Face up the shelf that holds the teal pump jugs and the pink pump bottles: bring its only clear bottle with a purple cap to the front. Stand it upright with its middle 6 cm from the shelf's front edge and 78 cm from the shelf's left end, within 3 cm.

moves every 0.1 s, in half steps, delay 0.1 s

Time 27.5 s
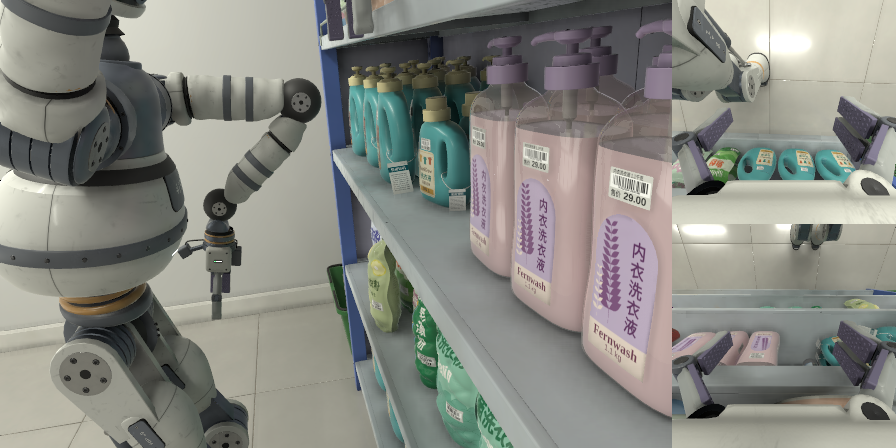C519 R507496405500600500487500599120e459454361 L422624499481598497483500599120e480520508

hold
L507496495498496500500
L520490485494492499494
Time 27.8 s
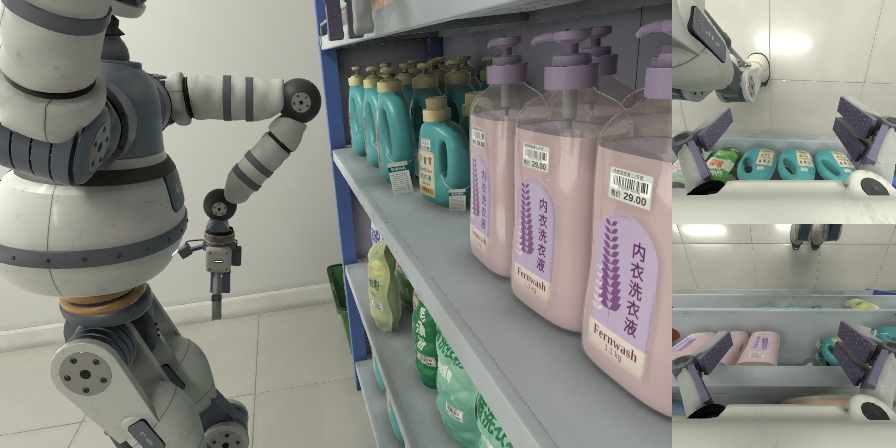C519 R507496405500600500487500599120e460454361 L423624498481598496483500598120e480520509

L538480470489484498500
L554472457483478497489
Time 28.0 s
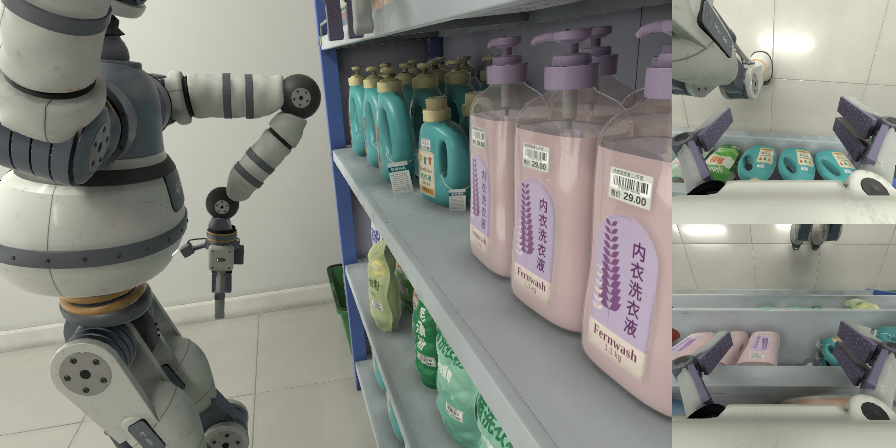C519 R507496405500600500487500599120e459454361 L426622496482598493478503598114e480516511

L566464447479470497500
L574460442477468496495
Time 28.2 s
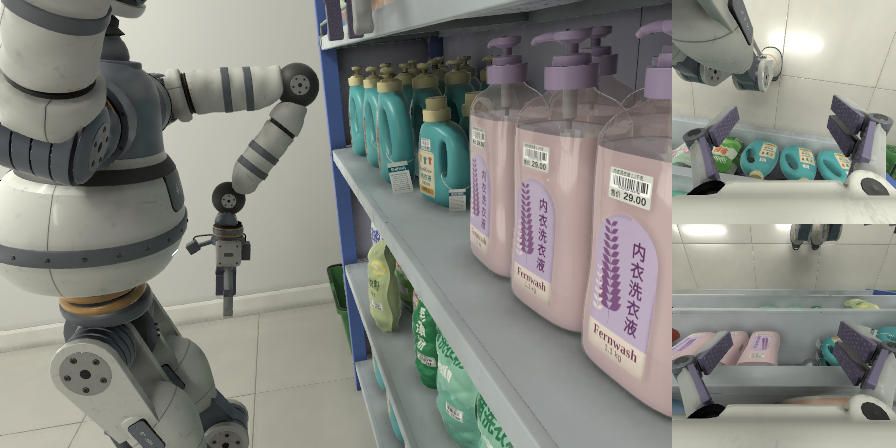C519 R507496405500600500487500599120e459454361 L432619491484598485469510595109e479509515

L576456441475466496500
L576452441475466496496
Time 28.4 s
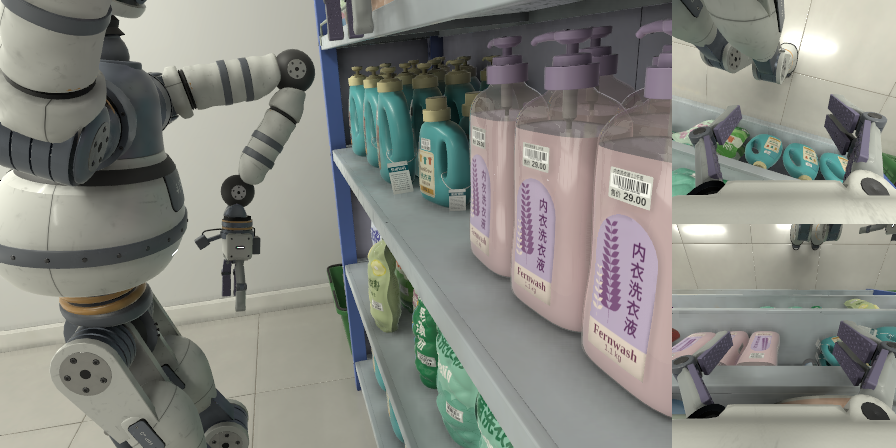C519 R507496405500600500487500599120e459454361 L439615485488596476459517590104e477503520

L576448441473466496500
L576446441473466494495
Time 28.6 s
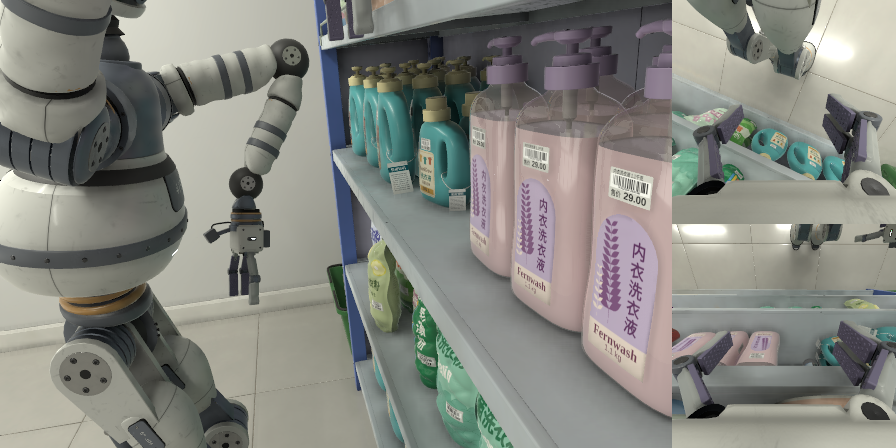C519 R507496405500600500487500599120e459454361 L445611481491595470452522585100e476500523

L574446444473466494500
L572446446475466494496
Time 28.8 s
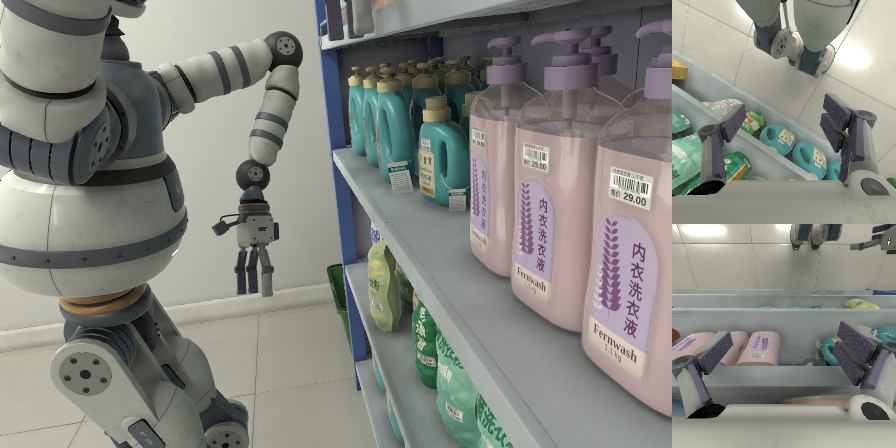C519 R507496405500600500487500599120e459454361 L454605474498591459441532574095e471495531

L571444448475466494500
L569442449475466494495
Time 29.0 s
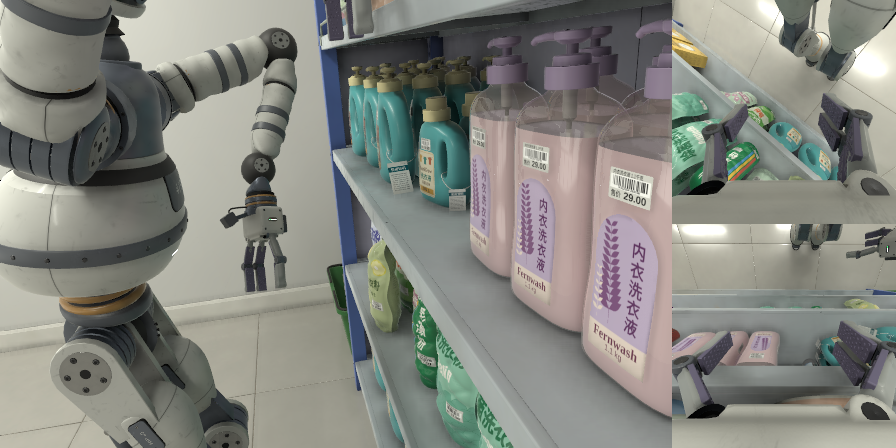C519 R507496405500600500487500599120e459454361 L459601470502589454436537567090e470494533

L567442451473466494500
L566442455473466494496
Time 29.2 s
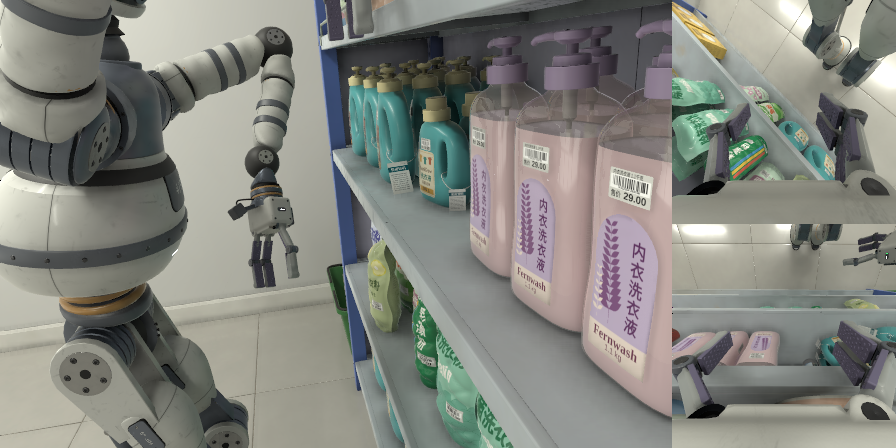C519 R507496405500600500487500599120e459454361 L467593464511583446428545553085e466493538

L566440457475464494500
L564440459475464494495
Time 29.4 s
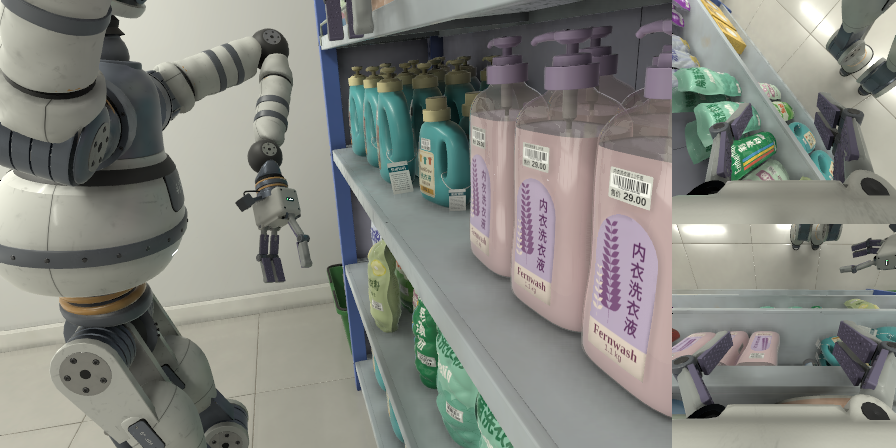C519 R507496405500600500487500599120e459454361 L473588460519578441423550541081e464494541

L562438460474466492500
L561440464474466492496
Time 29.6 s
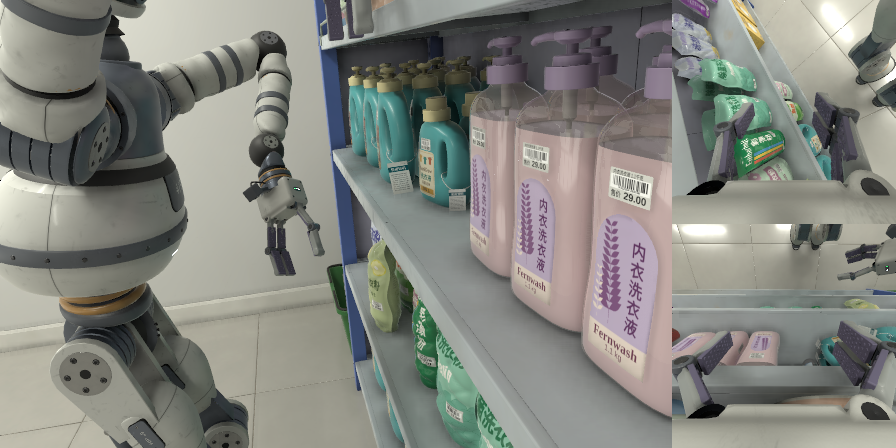C519 R507496405500600500487500599120e459454361 L479582456528573437420554528076e462496543

L559440466474466492500
L558440469472466492495
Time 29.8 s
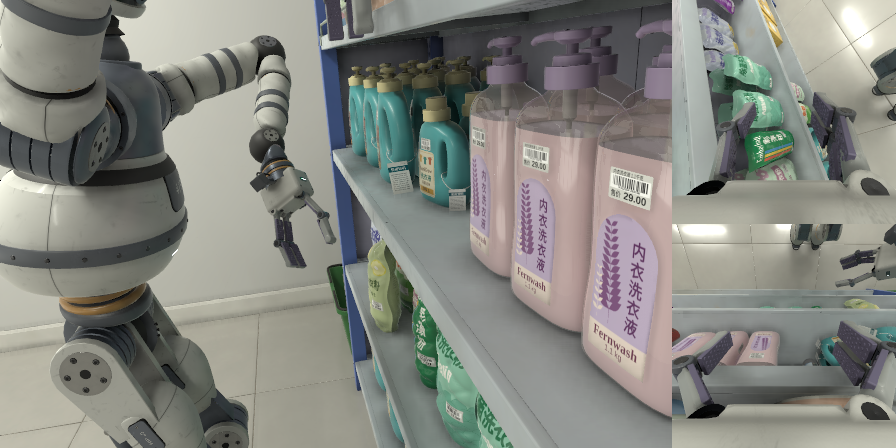C519 R507496405500600500487500599120e459454361 L484577453534569436420557518072e462497544

L556440471472466492500
L554440473475466494496
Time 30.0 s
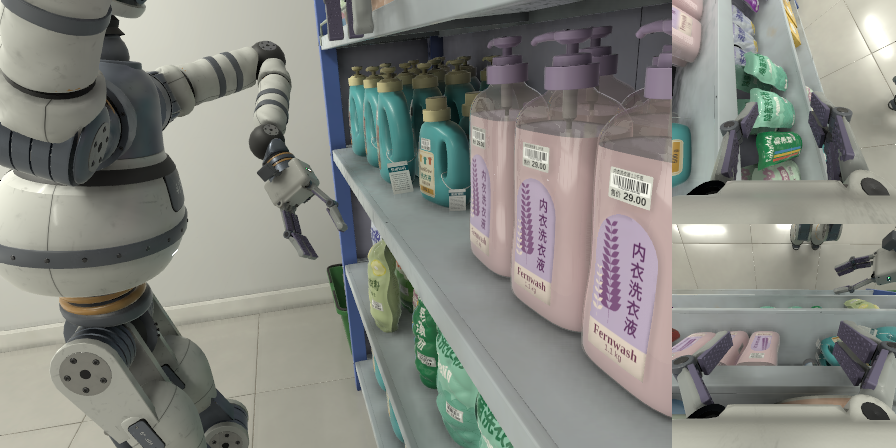C519 R507496405500600500487500599120e459454361 L489571450543562434420559504066e461500545

L555440475475466494500
L553442475474466492500
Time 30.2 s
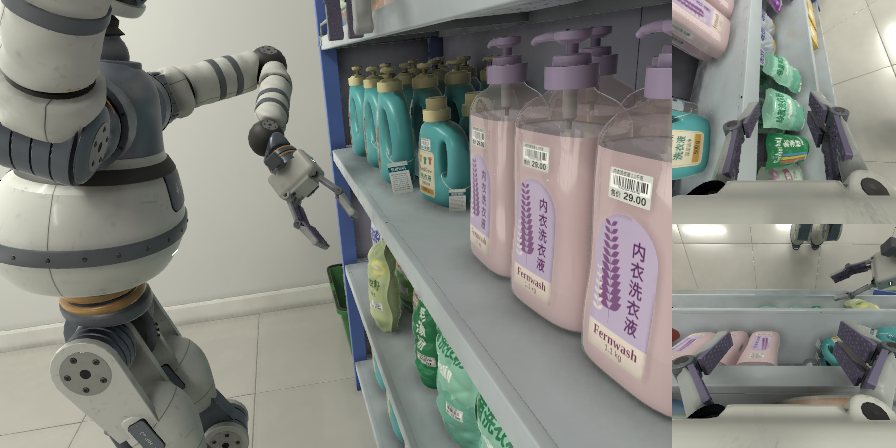C519 R507496405500600500487500599120e459454361 L496564447553555435422561487062e462503545

L553446479472466492500
L552448482472466492500
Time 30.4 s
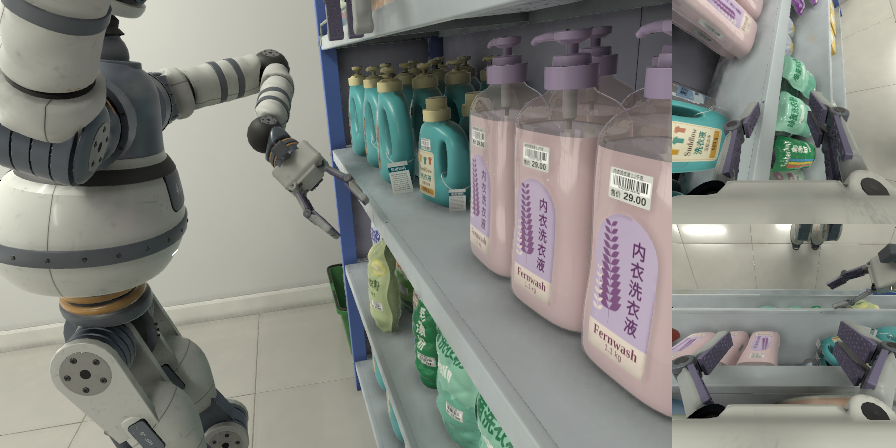C519 R507496405500600500487500599120e459454361 L500560445560549437424561476062e463504545

L552450484472466492500
L550452484475466494500
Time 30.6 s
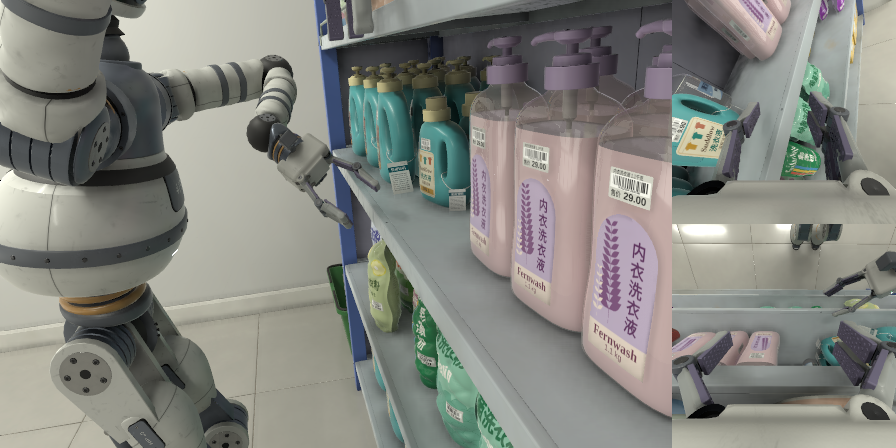C519 R507496405500600500487500599120e459454361 L506553443569541441430559459062e466509542

L552454486474466492500
L553454488474466492500
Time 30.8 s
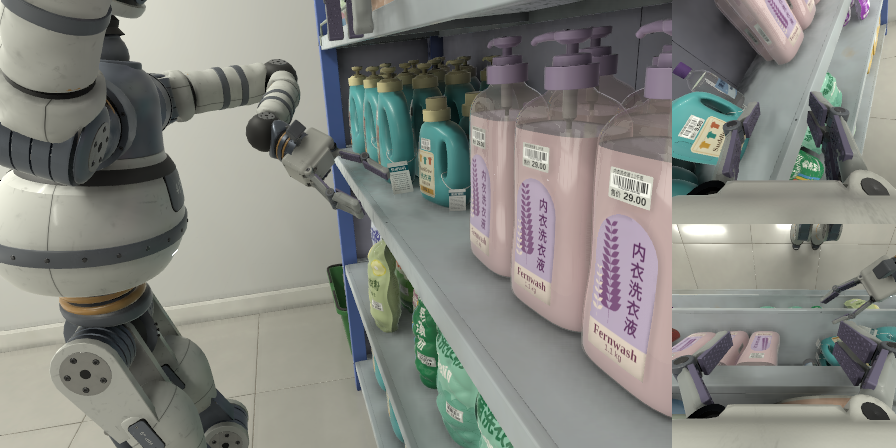C519 R507496405500600500487500599120e459454361 L510550442575536445435557450062e467510540

L551458490472468492500
L551458492473468494500
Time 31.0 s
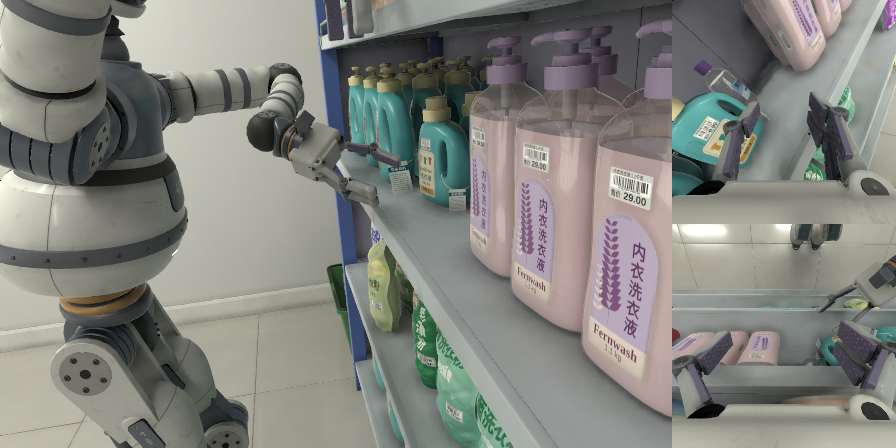C519 R507496405500600500487500599120e459454361 L515546441582530451443554438062e470512536

L552462494473468494500
L552462494475468494500
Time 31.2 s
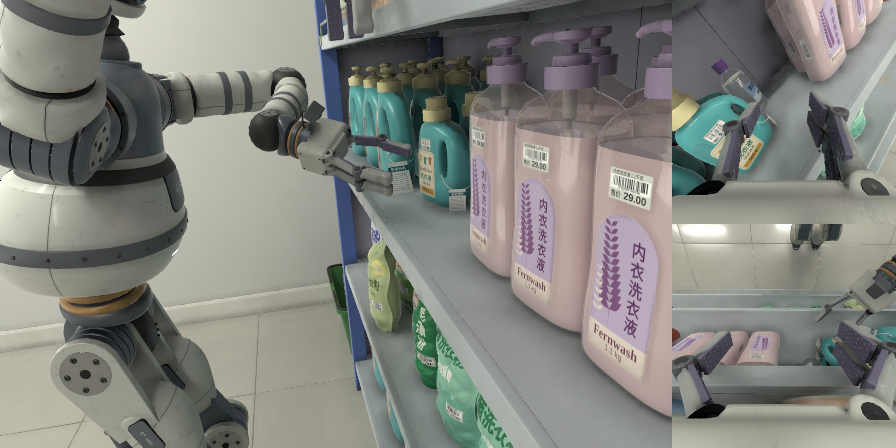C519 R507496405500600500487500599120e459454361 L521541440588523459453547425062e473515530

L552464494475468494500
L550464496473468494500
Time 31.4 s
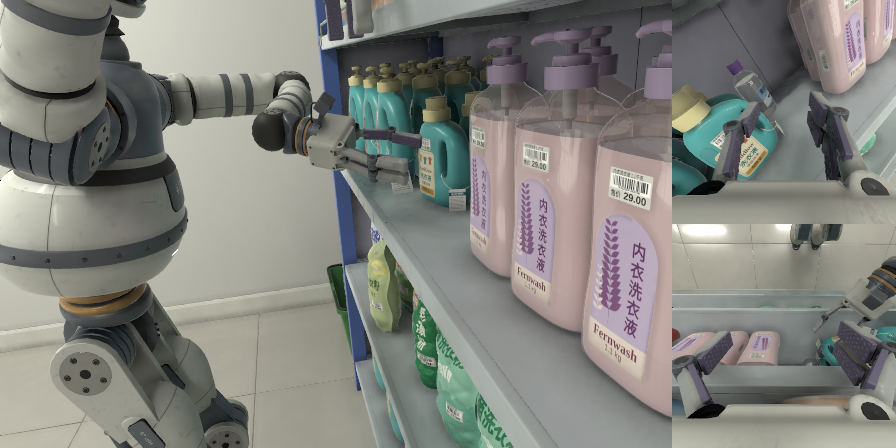C519 R507496405500600500487500599120e459454361 L526537440593518467462541417062e476517526

L550468498473468494500
L550470498473468494500
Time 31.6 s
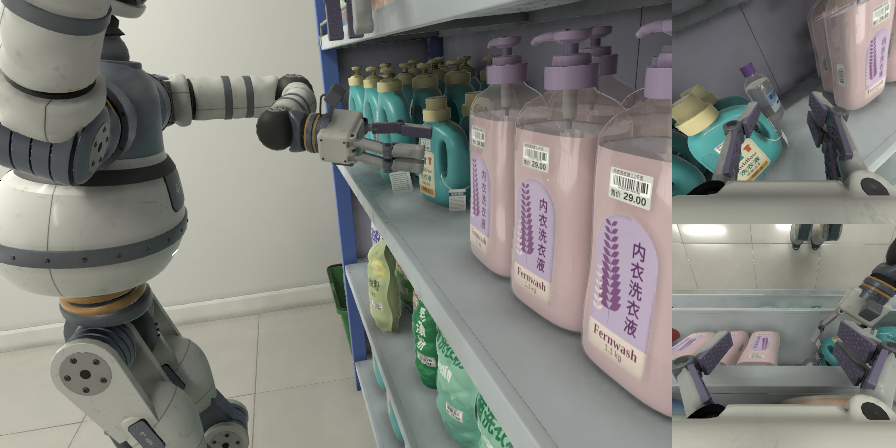C519 R507496405500600500487500599120e459454361 L531534439596514475472533410062e477519521

L550474498475468494500
L551476500475468494500
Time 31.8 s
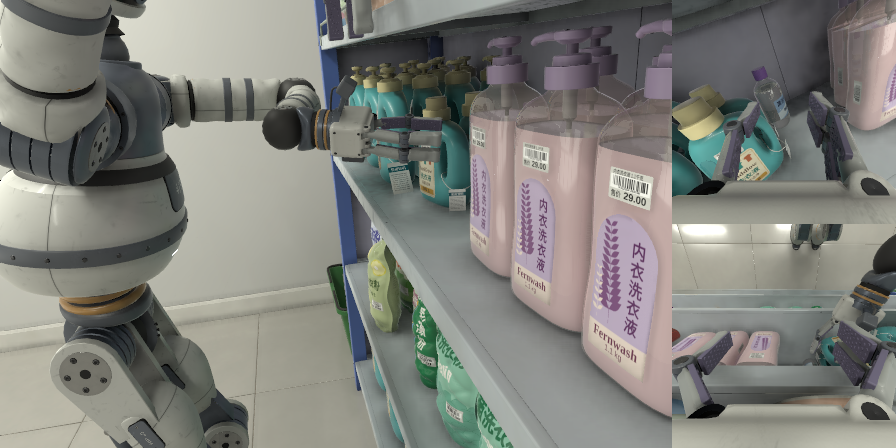C519 R507496405500600500487500599120e459454361 L535532439598511482480527406062e478520518

L549478502475468496500
L549482504473468496500
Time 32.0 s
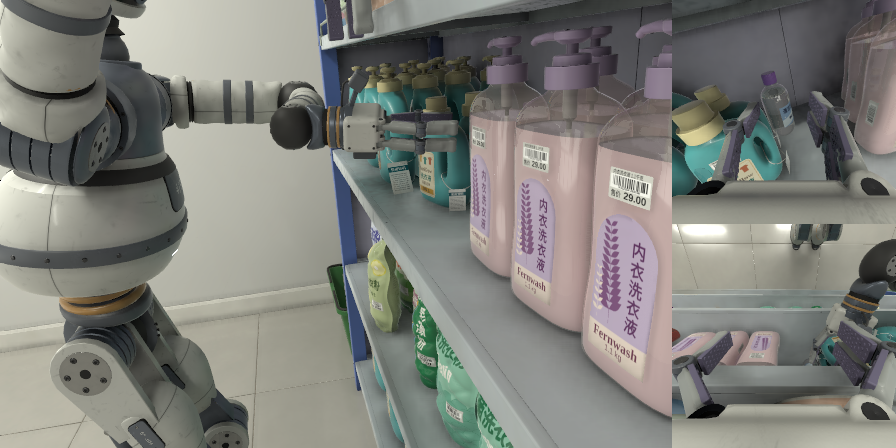C519 R507496405500600500487500599120e459454361 L541529440600508495493518402062e480522510

L543486503475470496500
L537490502479474495500
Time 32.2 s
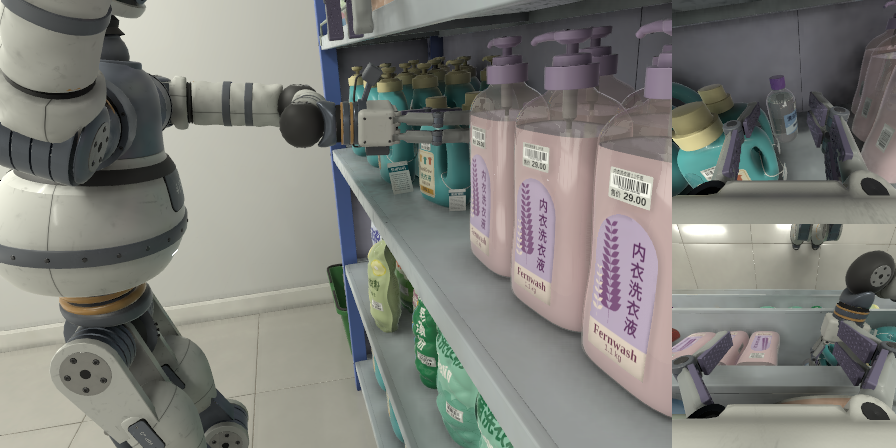C519 R507496405500600500487500599120e459454361 L546527440600507505504508400062e481523504

L527494502486480498500
L520496501490486500500
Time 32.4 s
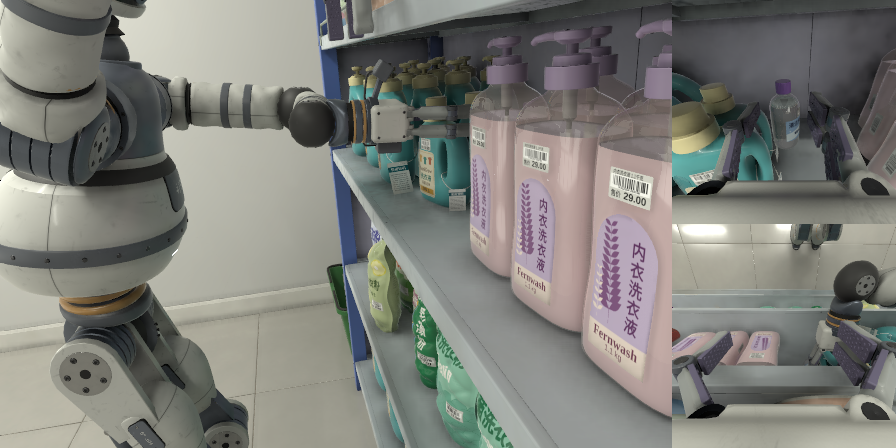C519 R507496405500600500487500599120e459454361 L549526440599507512512503401062e481524500

L510498500494492499500
hold
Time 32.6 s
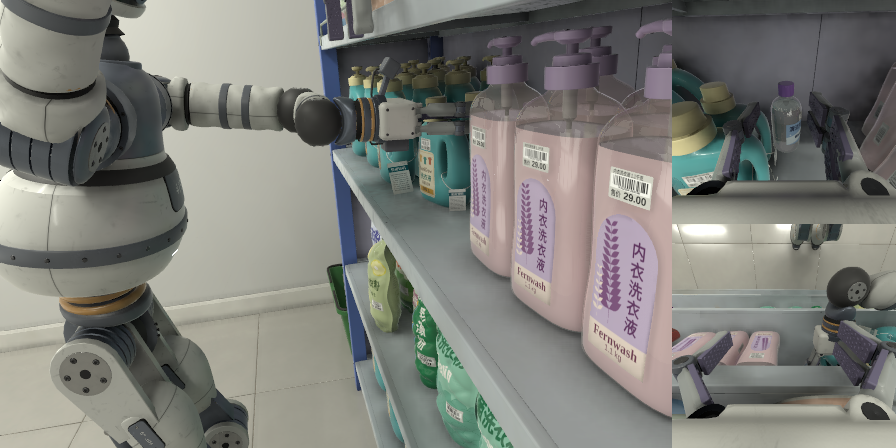C519 R507496405500600500487500599120e459454361 L550526440599507515515500401062e481524498

L500500500
hold
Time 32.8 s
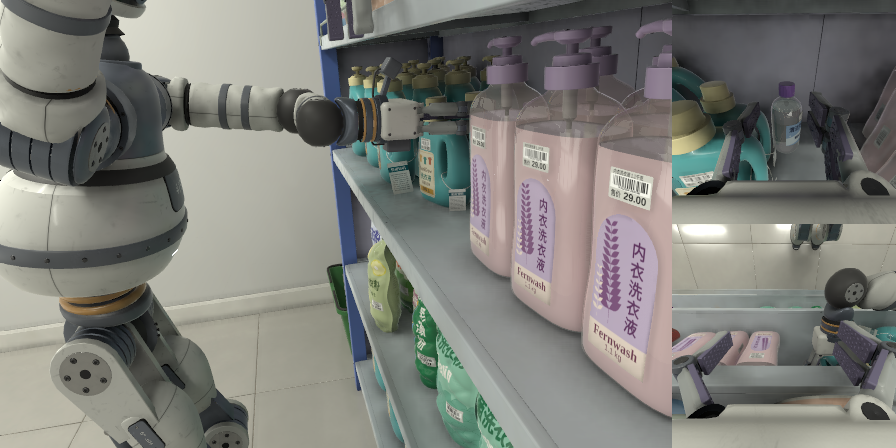C519 R507496405500600500487500599120e459454361 L550526440599507516516500401062e481524498

hold
L516496501
L536494500
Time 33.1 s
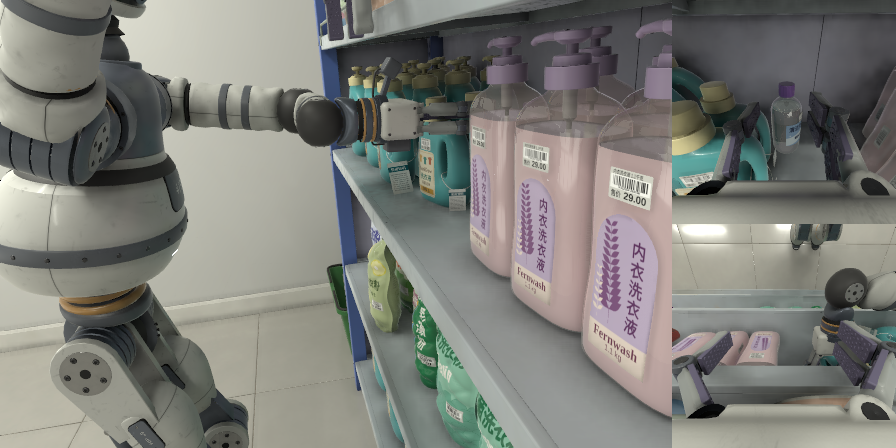C519 R507496405500600500487500599120e459454361 L551526440599506515515500401062e481524498

L557492503
L565492504
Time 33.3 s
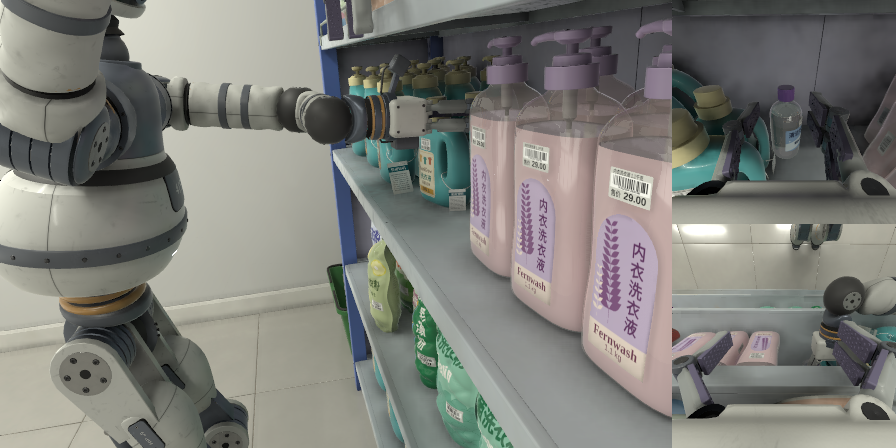C519 R507496405500600500487500599120e459454361 L556525441599506516516500401062e481523497

L564494506500500502500
L560498507
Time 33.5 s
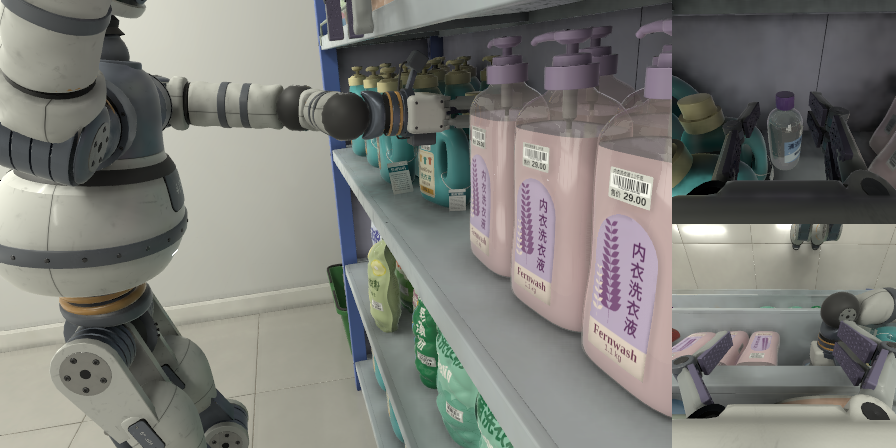C519 R507496405500600500487500599120e459454361 L561525441599506516516500401062e481522496

L552502508
L548504507
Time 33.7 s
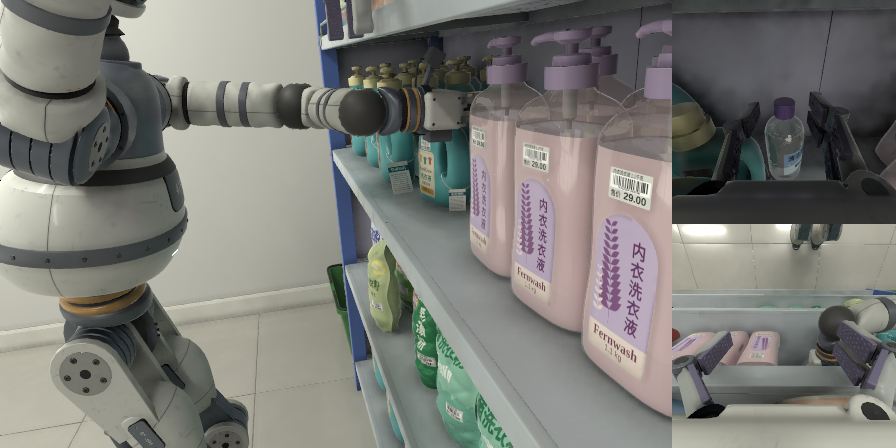C519 R507496405500600500487500599120e459454361 L567525442598507516516500401062e481521494

L542504508
L535502507
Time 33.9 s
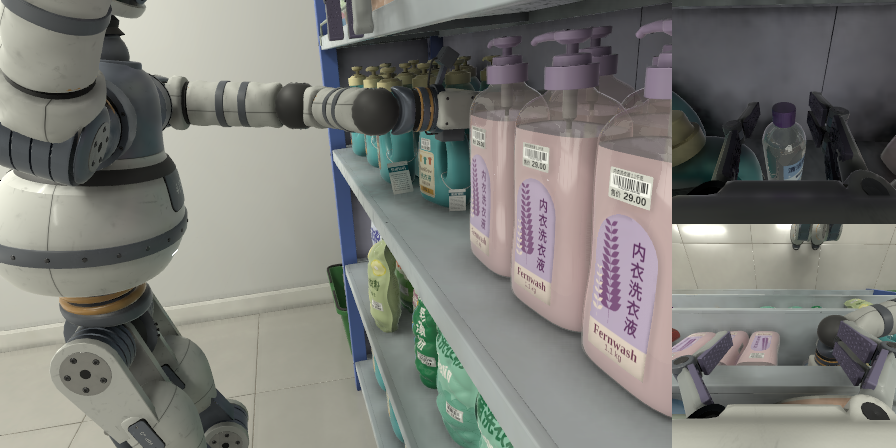C519 R507496405500600500487500599120e459454361 L571525442598507516516500401062e481521492

L521502503
hold
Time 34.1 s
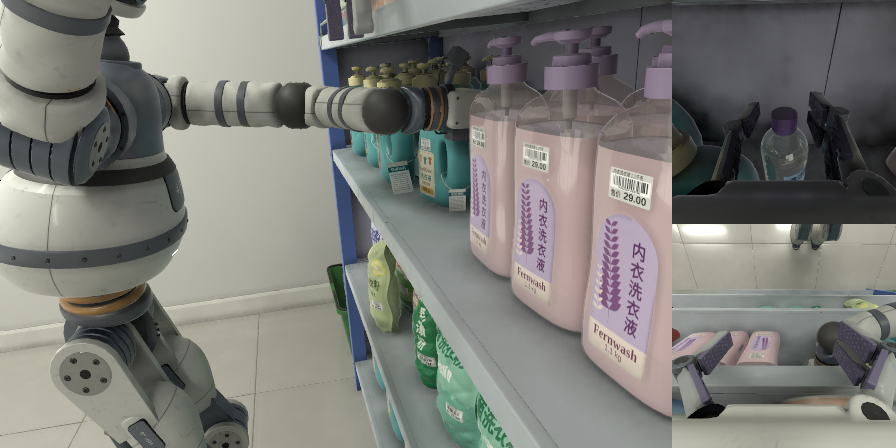C519 R507496405500600500487500599120e459454361 L575525443598507516516500401062e481521491

hold
L500500500500500500460
L502500502500500500460
